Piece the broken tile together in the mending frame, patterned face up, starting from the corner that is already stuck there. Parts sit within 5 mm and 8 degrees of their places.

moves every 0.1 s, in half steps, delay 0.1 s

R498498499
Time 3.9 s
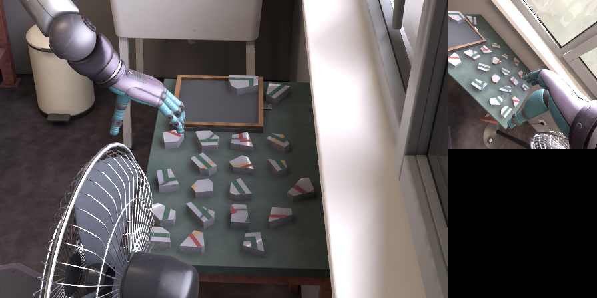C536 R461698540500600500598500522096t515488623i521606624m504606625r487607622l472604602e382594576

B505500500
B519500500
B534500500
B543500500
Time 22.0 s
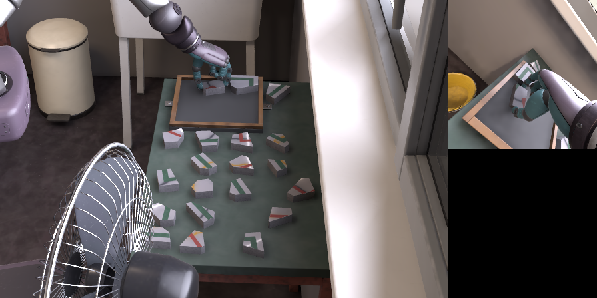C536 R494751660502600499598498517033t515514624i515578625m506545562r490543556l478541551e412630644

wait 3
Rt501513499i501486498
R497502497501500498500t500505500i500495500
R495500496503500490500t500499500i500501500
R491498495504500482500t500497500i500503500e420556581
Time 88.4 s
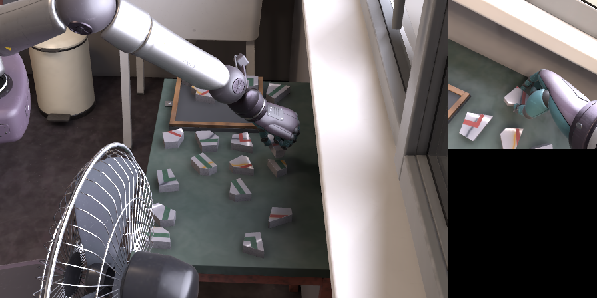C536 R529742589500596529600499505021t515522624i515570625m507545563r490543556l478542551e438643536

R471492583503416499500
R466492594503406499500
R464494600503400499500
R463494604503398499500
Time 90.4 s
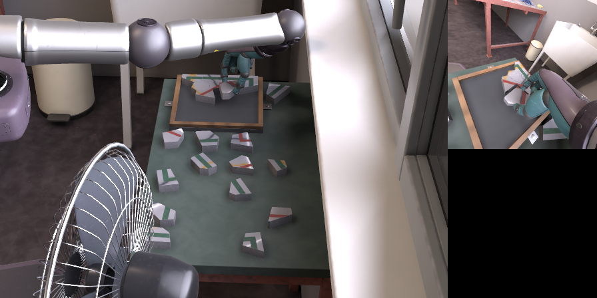C536 R505744648473595486447498585021t515522624i515570625m507545563r490543556l478542551e458685595

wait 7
R497498497
hold
hold
R497498497
hold
hold
R496500499498500499500
R494504498496502499500
R494508498
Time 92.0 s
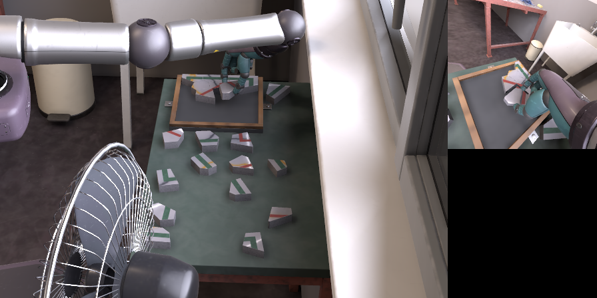C536 R505744648474595485447498585021t515522624i515570625m507545563r490543556l478542551e458685595

R494512498
R497514497
R496516499
R498516499
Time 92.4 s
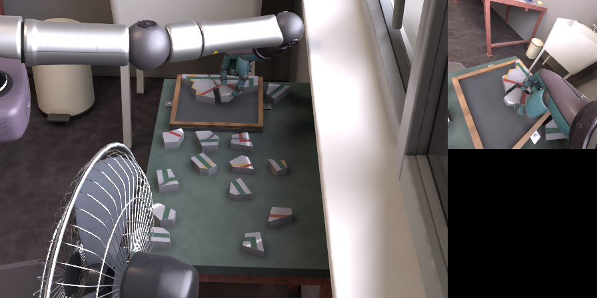C536 R504747648474595485448499585021t515522624i515570625m507545563r490543556l478542551e458686594

R498516499
R496514499
R497510497
R497508497
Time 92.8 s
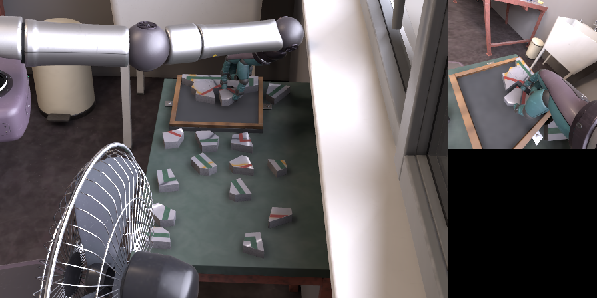C536 R504750648474595485448499585021t515522624i515570625m507545563r490543556l478542551e458688596

hold
R496502499
hold
hold
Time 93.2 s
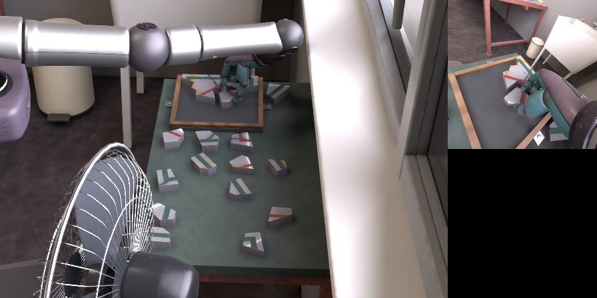C536 R504751648474595485448499585021t515522624i515570625m507545563r490543556l478542551e457688596

hold
R497498497503500499500t502509498i501492498
R497498497505500497500t500501500i500499500
R498496493522502490500t500498500i500502500e508512423
R497492491538504485500t499496500i500504500
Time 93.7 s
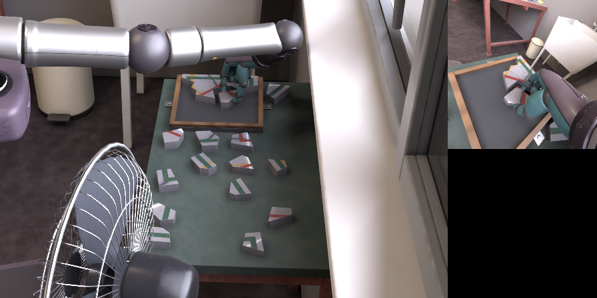C536 R504751649475596488448497585023t515520624i515572625m507545563r490543556l478542551e458689592

R496488486551506478500t500496500
R496484486553506477500t500497500
R499486491541504482500i500501500m500500502r500499501l500499501
R501490496m500499506r500499502l500500503
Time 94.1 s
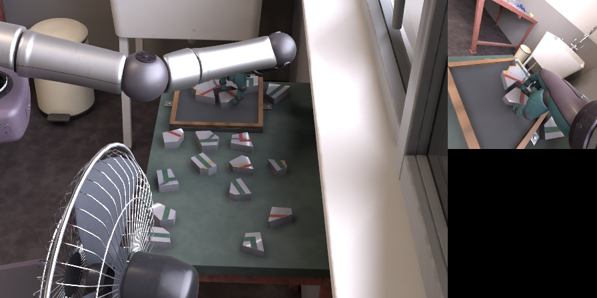C536 R505749647487598516449480583028t515517624i515575625m507545563r490543556l478542551e457693569

R502494501509502497500m500498507r500498506l500499504
Rm500499507r500499504l501497504
Rt500501500m500500505r500497504l501498505
R498498499r500498503
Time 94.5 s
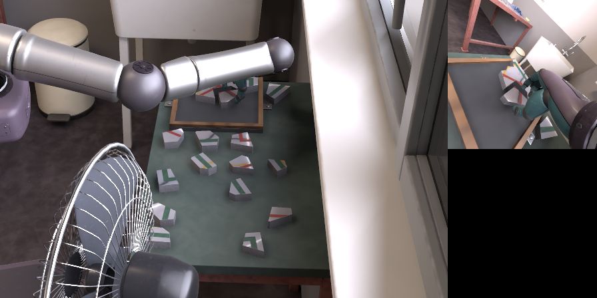C536 R505749648488597520449477583027t515517624i515576625m507543573r490539562l479539557e456694567

Rm500500502r500499503
Rl500500502
hold
Rr500501501
R494498500r500501501
R491498503r500501501
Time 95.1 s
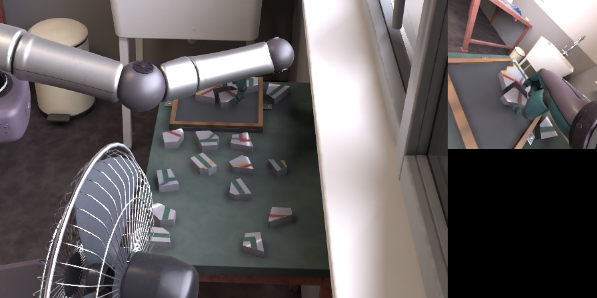C536 R505749648488597520449477583027t515518624i515576625m507543574r490540565l478539560e456694567

R487498508
R486498512
R483498515
R482498517
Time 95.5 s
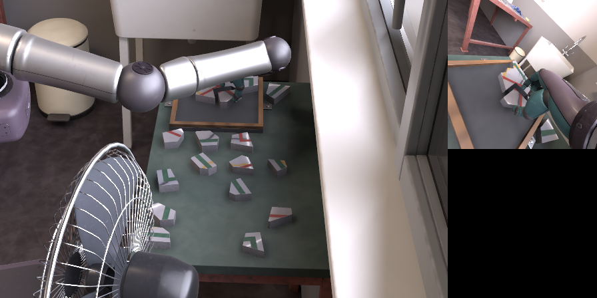C536 R503749650488597520449477583027t515517624i515576625m507543574r490540566l478539560e456694566

R484500516
R487500515
R491498510
R494498506
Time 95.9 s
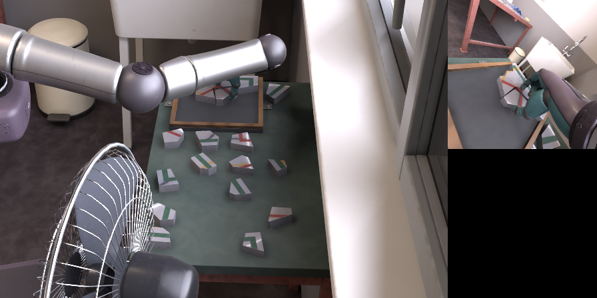C536 R501749652488597520449477583027t515517624i515576625m507543574r490540566l478539560e456694566

R495498503
hold
hold
hold
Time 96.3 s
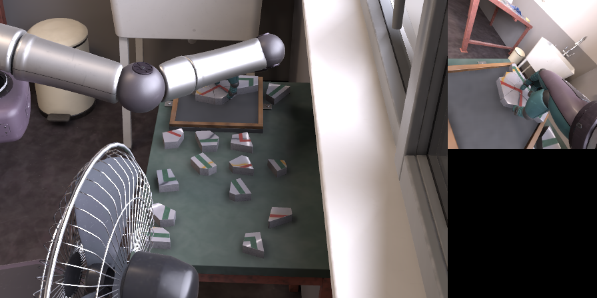C536 R501749653488597520449477583027t515517624i515576625m507543574r490540566l478539560e456694566

R498498499
R497498501
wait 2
R497498501
hold
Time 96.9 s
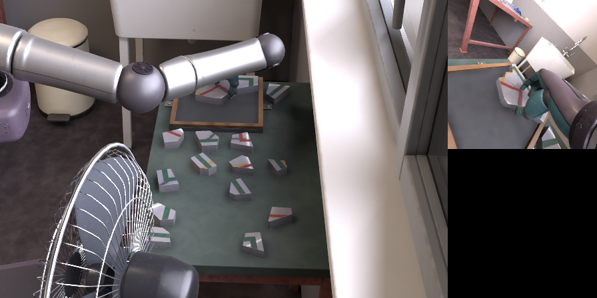C536 R500749653488597520449477583027t515517624i515576625m507543574r490540566l478539560e456694566

hold
hold
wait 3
R498496499t500487500i500512500
R499492497t500482499i500515500
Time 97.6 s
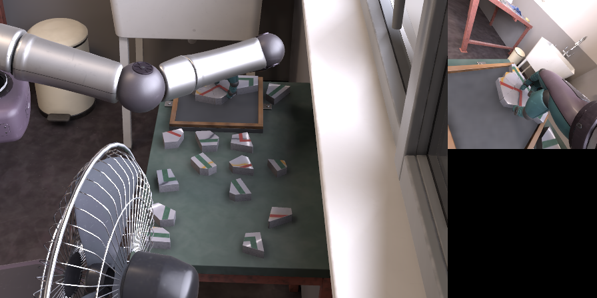C536 R500749653488597520449477583031t515515625i515579626m507543574r490540566l478539560e456694566

R499486497t500487500
R501478498t500496500
R503468499500502500500t500501500i500501500
R506462500500508500500
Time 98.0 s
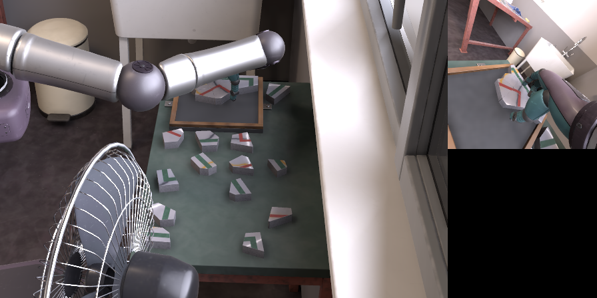C536 R501745653488597520449477583049t515503624i515590625m507543574r490540566l478539560e457692566

R518464502496520499500e501484490
R534468505491536495500e501476484
R554478509477556493500e502462488
R572490512467574492500
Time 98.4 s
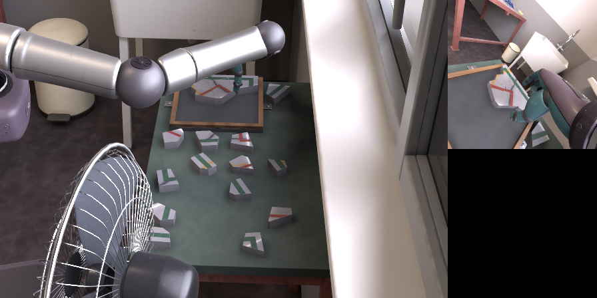C536 R506741654493598516464482592048t515503624i515590625m507543574r490540566l478539560e457688563

R586500515468588494500
R594508515476594497500
R595514511488596498500
R591520510494590498500e507470532
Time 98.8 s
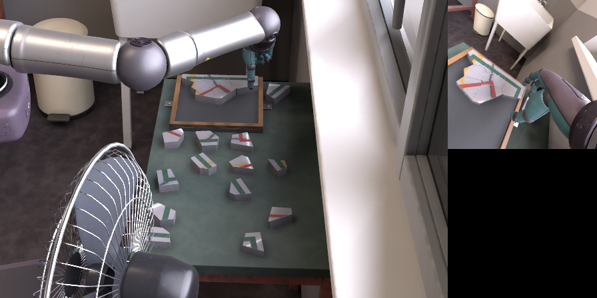C536 R521742656499600502515498599048t515503624i515590625m507543574r490540566l478539560e458678566

R577524508499578497500
R563526507501562498500
R541522504501542498500
R522516503501524498500
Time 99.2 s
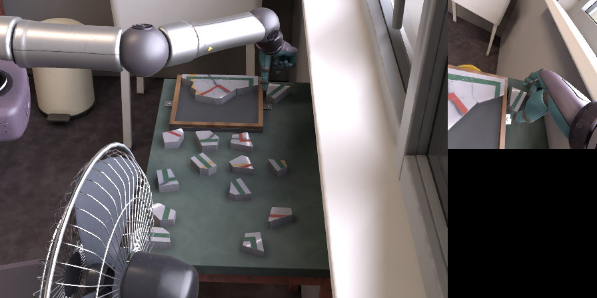C536 R533746658500600501552499586048t515503624i515590625m507543574r490540566l478539560e459675572

R510508501
R503504499501504498500
hold
hold
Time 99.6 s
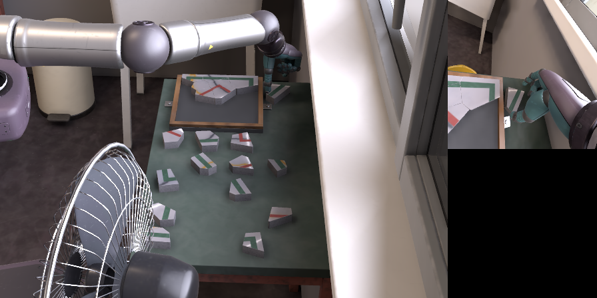C536 R534747658501600501556498583048t515503624i515590625m507543574r490540566l478539560e459675573

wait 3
R499508497
R497518497
R497530497
R496532499
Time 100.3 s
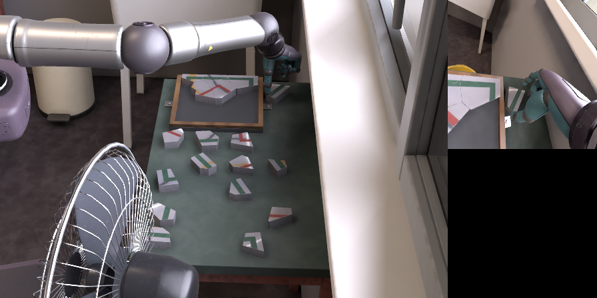C536 R534749658501600501556498583048t515503624i515590625m507543574r490540566l478539560e459676573

R498526499
R498516499
R498508499
hold
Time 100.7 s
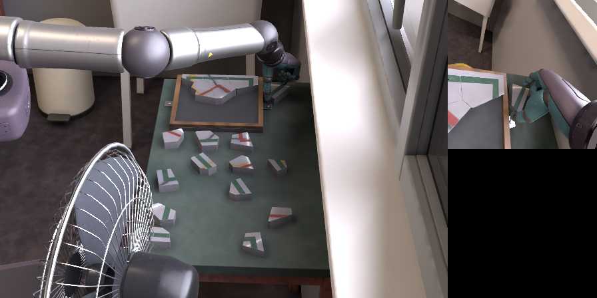C536 R534754658501600501556498583048t515503624i515590625m507543574r490540566l478539560e459678573

hold
hold
Rt500506500i500494500
Ri500489500
Rt500505500i500495500
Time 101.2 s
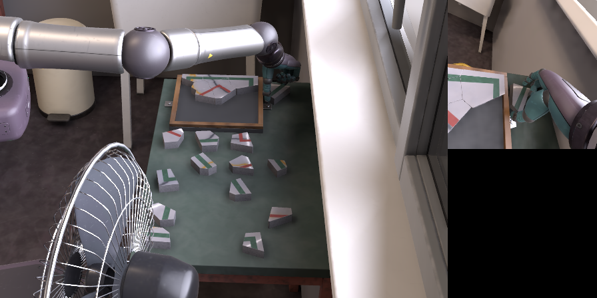C536 R534754658501600501556498583044t515506624i515587626m507543574r490540566l478539560e459679573

Rt500505500i500501500
Rt500506500i500495500l501500499
Rt501512500i501487499m500500497r500500497l501500497
Rt501516499i502480498
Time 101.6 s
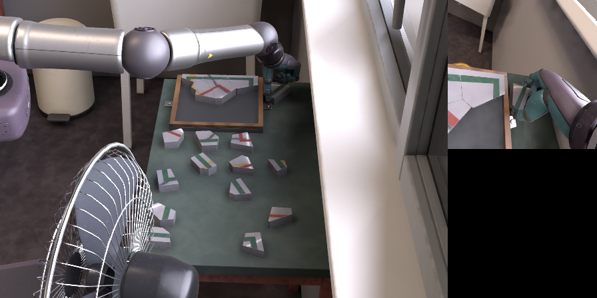C536 R534754658501600501556498583039t515510624i515583625m507543573r490540565l479539559e459679573

Rt501516499m500500497r500500497l501500497
R498500499t501518498i501481498m500500497r500500497l501500497
Rm500500497
R499498497m500500497r500500497l500500498
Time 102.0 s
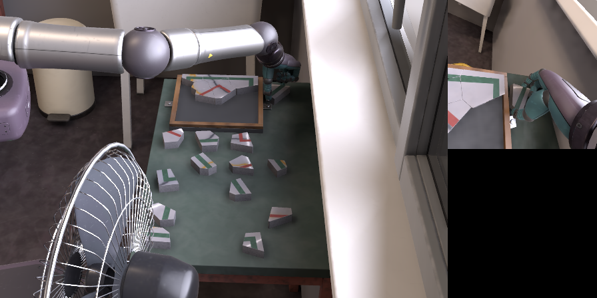C536 R534754658501600501556498583038t515510624i516582626m507543569r490540561l479539555e459679574

R499490497m500500497r500500497l500500498
R499480497
R498464499500500500500m500500497r500501498l500501498
R496452499500498500500
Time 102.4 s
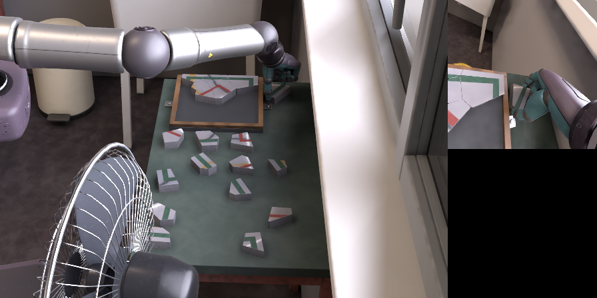C536 R534752657501600501556498583038t515510624i515582626m507543566r491540558l479539553e459677573

R489444494500492500500
R480446485500484500500m500501498r499501499l500501499e498488474
R464458474500468500500
R451472463500452500500
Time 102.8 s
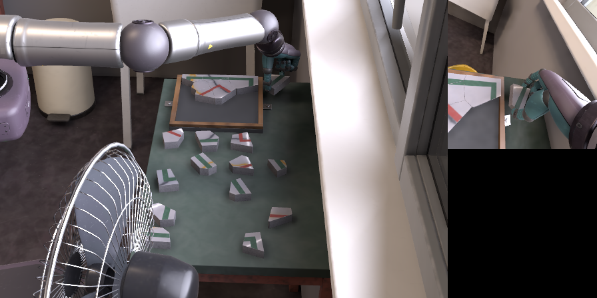C536 R532744656501600501551499586038t515510624i515582626m507544563r490541557l478541551e458674569

R439488455502440501500m500501500r500502499
R431500453502434501500
R434506456502438501500
R444508463500448500500
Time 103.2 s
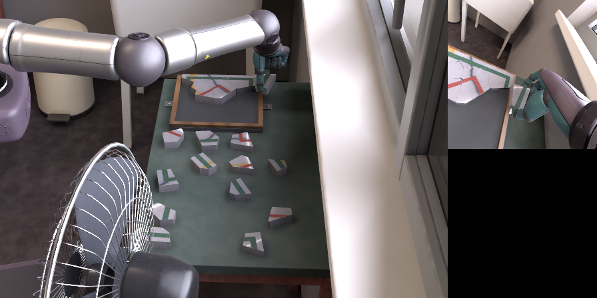C536 R521743648501600502515498599038t515510624i515582626m507545563r490543556l478541551e456678560

R462506475500464500500
R478506484499478502500
hold
R494500498
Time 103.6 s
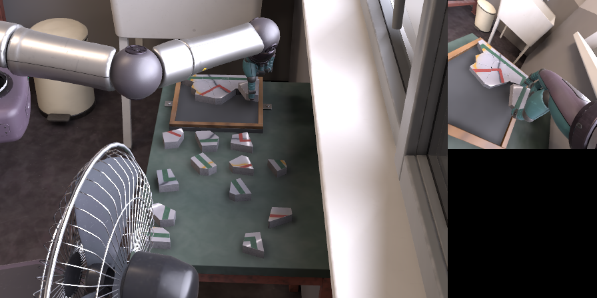C536 R517744645500600502499498600038t515510624i515582626m507545563r490543556l478541551e456680558

hold
hold
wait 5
R498500499
R498502499499498502500
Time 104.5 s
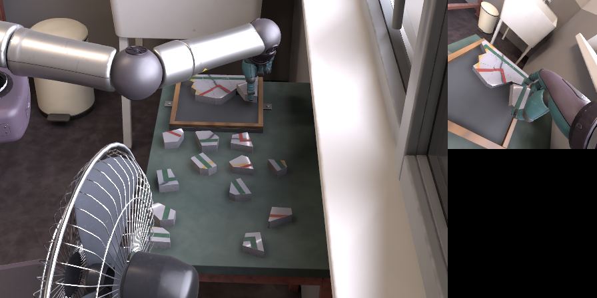C536 R516744645500600502498498600038t515510624i515582626m507545563r490543556l478541551e456680558

R498508499e500518506
R498512499e500520506
R498516499e502518507
R498516499
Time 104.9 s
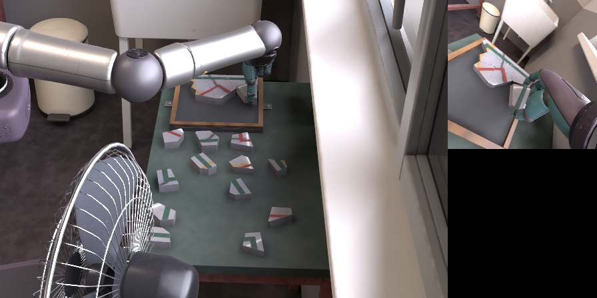C536 R516746645499600501497499600038t515510624i515582626m507545563r490543556l478541551e456683558

R498516499
R498516499
R499514497
R498512499
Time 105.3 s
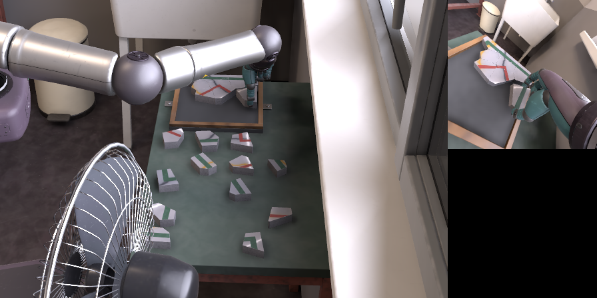C536 R516749645499600501497499600038t515510624i515582626m507545563r490543556l478541551e456684559

R498508499
R498504499
hold
hold
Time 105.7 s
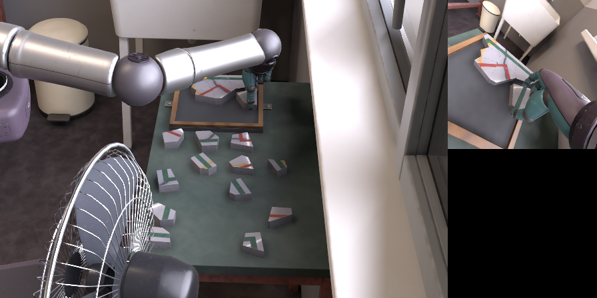C536 R516751645499600501497499600038t515510624i515582626m507545563r490543556l478541551e456685559

hold
R498498499t500514499i501486499
R498498499502500501500t500505500i500495500
R498490499504500499500t500499500i500501500
R497480497508500501500t500497500i500503500
R497474497513500498500t500496500i500504500
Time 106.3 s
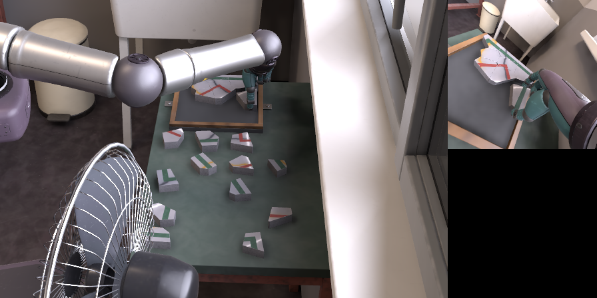C536 R516749645499600504498496600042t515508625i515585626m507545563r490543556l478541551e456685558

R495472494518500497500
R493478496520500498500i500502500m500499505r500498504l500500503
R489484496519500500500i500501500m500499506r500499504l500499503
R485494500513500500500m500500506r500498507l501498506
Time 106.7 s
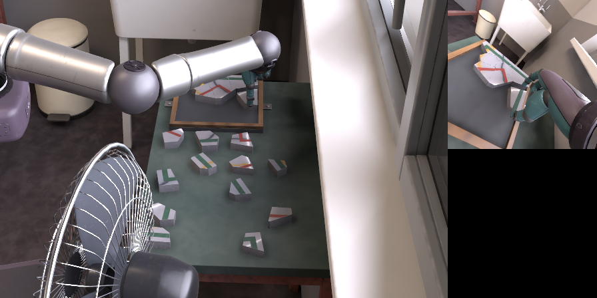C536 R516746645499599513497487599046t515505625i515587626m507544567r490542559l478541553e454687553

R487504500m500500506
R491514501m500499505r500500503l500500503
R494520498r500500502l500500502
R496516499r500500502
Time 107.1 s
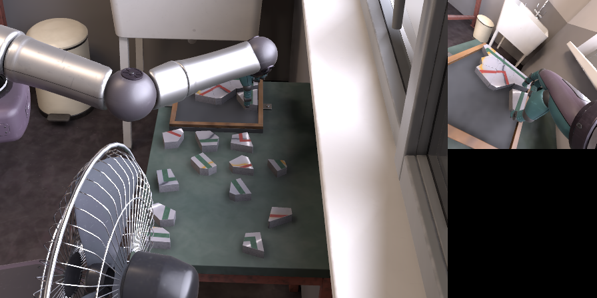C536 R514747645499599516497484599046t515505624i515588626m507543573r490541564l478540558e453689552

hold
Rm499500501l500500501
Rr500500501
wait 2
R503498505
R505498510
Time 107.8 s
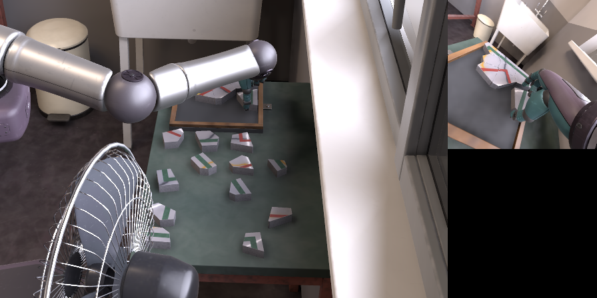C536 R514749645499599516497484599045t515505624i515588626m506543574r490541566l478539560e453690552

R505498518
R503498522
R501498523
R500498521
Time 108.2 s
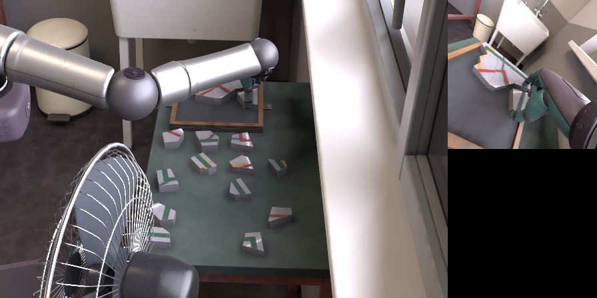C536 R515749648499599516497484599046t515504624i515588626m506543574r490541566l478539560e454690555

R500498515t500501500
R499498508
Rt500502500
hold
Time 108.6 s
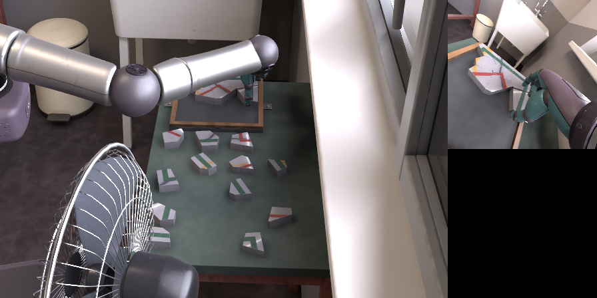C536 R515749650499599516497484599046t515505624i515588626m506543574r490541566l478539560e455689557

hold
hold
R497498501
R499498504t499500500
hold
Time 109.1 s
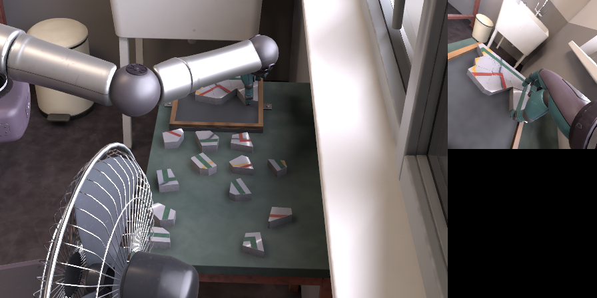C536 R515749651499599516497484599045t515506624i515588626m506543574r490541566l478539560e455689557

hold
R497498501
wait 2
R498496499t500501500e496512499
R499492497e498510499
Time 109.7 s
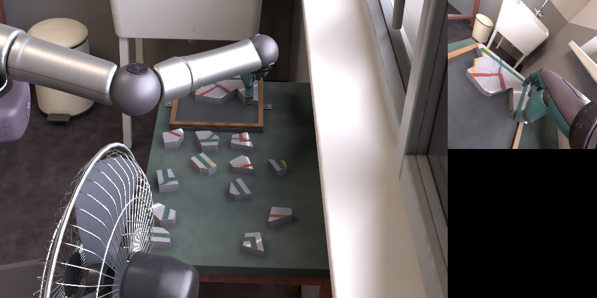C536 R515748651499599516497484599046t515505624i515588626m506543574r490541566l478539560e455690557

R499486497e497504497
R499478497e501490498
R497470497501502498500e501480492
R498464493500508500500e499472485
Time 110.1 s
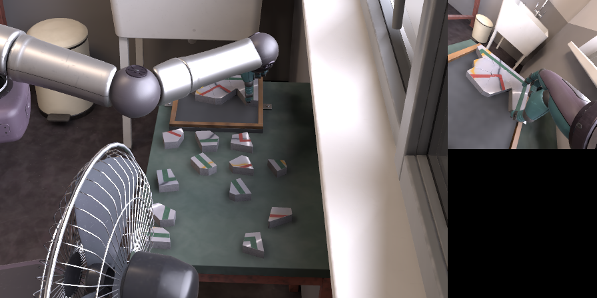C536 R515746651500599516497484599045t515506624i515588626m506543574r490541566l478539560e455689556

R496464486500522500500e492468466
R496468480500538500500e486462451
R493480470497558501500
R493488464496572501500
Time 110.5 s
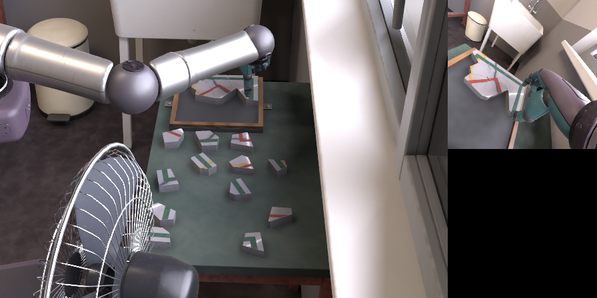C536 R515741649502599516511484598045t515506624i515588626m506543574r490541566l478539560e453682549

R491496462493578502500
R490498465492576504500
R491500468494572505500e486322552
R492498472494562505500
